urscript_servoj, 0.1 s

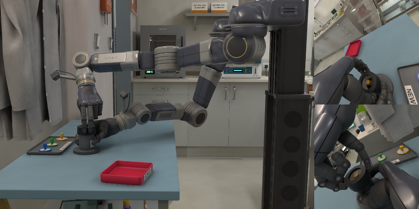R joints 2 25 -46 76 -7 -25 101, 585 124 35, 29 86 -42, 95 -32 0, 42, tips 16 18 124, 25 74 125, 8 76 125, -10 43 56, -22 42 51. L joints -36 82 84 31 -115 -102 113, 586 126 86, 0 1 -100, 35 -94 -1, 53, tips 14 -11 124, 24 -79 125, 6 -80 125, -10 -43 56, -22 -42 51. Torso joints 579. Base. Camera 321 1344 331, 2 -99 -14, -100 -2 0
servoj([0.0373, 0.4449, -0.8113, 1.3188, -0.1242, -0.4434, 1.7645]) # right
rq_move(145) # right
set_thumb([0.016, 0.018, 0.124]) # right
set_index([0.025, 0.074, 0.125]) # right
set_middle([0.008, 0.076, 0.125]) # right
set_ring([-0.010, 0.043, 0.056]) # right
set_little([-0.022, 0.042, 0.051]) # right
servoj([-0.6302, 1.4391, 1.4640, 0.5488, -2.0089, -1.7854, 1.9666]) # left
rq_move(115) # left
set_thumb([0.014, -0.011, 0.124]) # left
set_index([0.024, -0.079, 0.125]) # left
set_middle([0.006, -0.080, 0.125]) # left
set_ring([-0.010, -0.043, 0.056]) # left
set_little([-0.022, -0.042, 0.051]) # left
set_torso([0.579])
set_base([0.000, 0.000, 0.0000])

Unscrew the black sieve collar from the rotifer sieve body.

servoj([0.0369, 0.4437, -0.8101, 1.3141, -0.1259, -0.4435, 1.7657]) # right
rq_move(185) # right
set_thumb([0.020, 0.063, 0.107]) # right
set_index([0.021, 0.049, 0.118]) # right
set_middle([0.006, 0.051, 0.116]) # right
set_ring([-0.010, 0.043, 0.055]) # right
set_little([-0.021, 0.042, 0.051]) # right
servoj([-0.6274, 1.4421, 1.4672, 0.5457, -2.0040, -1.7886, 1.9703]) # left
rq_move(104) # left
set_thumb([0.014, -0.009, 0.124]) # left
set_index([0.024, -0.082, 0.125]) # left
set_middle([0.006, -0.083, 0.125]) # left
set_ring([-0.011, -0.043, 0.057]) # left
set_little([-0.021, -0.041, 0.051]) # left
set_base([0.000, 0.000, 0.0001])
